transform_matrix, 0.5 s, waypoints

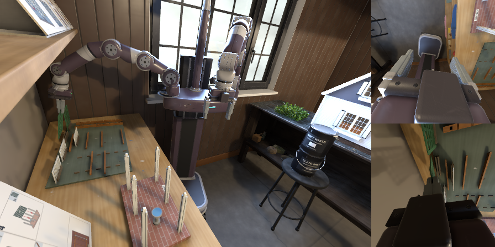R 127 -770 1021, 4 -17 -98, -26 95 -17, 3. L 414 0 1161, 0 0 -100, 0 -100 0, 94. Base. Camera 1042 -256 1448, -87 17 -46, 14 98 11
right matrix: -0.964 -0.263 0.043 0.127 -0.266 0.949 -0.169 -0.770 0.004 -0.175 -0.985 1.021; gripper: 0.003
left matrix: 1.000 0.000 -0.002 0.414 0.000 -1.000 0.002 0.000 -0.002 -0.002 -1.000 1.161; gripper: 0.094
base: 0.000 0.000 0.000

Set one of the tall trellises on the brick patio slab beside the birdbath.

right matrix: -0.963 -0.248 0.101 0.109 -0.268 0.913 -0.308 -0.715 -0.016 -0.324 -0.946 1.062; gripper: 0.000
